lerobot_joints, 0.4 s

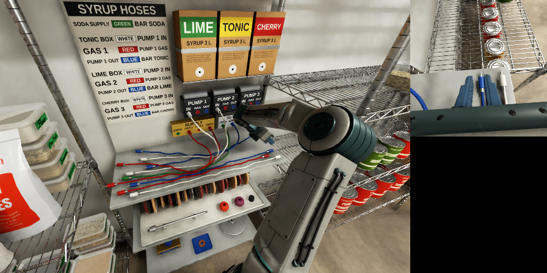R joints -106 -36 -119 99 -82 73 109, 481 -414 74, -3 -71 -70, -100 6 -1, 18. Torso joints 300. Base. Head -23 34. Camera 5 116 530, 76 -33 -56, -39 -92 0
{"j1.pos": -106.2, "j2.pos": -36.1, "j3.pos": -119.0, "j4.pos": 99.4, "j5.pos": -82.5, "j6.pos": 73.3, "j7.pos": 109.3, "grip.pos": 16, "t1.pos": 300.2, "forward.pos": 0.0, "left.pos": 0.0, "turn_left.pos": 0.0, "pan.pos": -23.2, "tilt.pos": 34.0}

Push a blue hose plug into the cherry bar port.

{"j1.pos": -106.8, "j2.pos": -39.7, "j3.pos": -121.7, "j4.pos": 103.1, "j5.pos": -87.8, "j6.pos": 71.0, "j7.pos": 115.0, "grip.pos": 16, "t1.pos": 300.2, "forward.pos": -0.2, "left.pos": 0.0, "turn_left.pos": 0.0, "pan.pos": -23.2, "tilt.pos": 34.1}
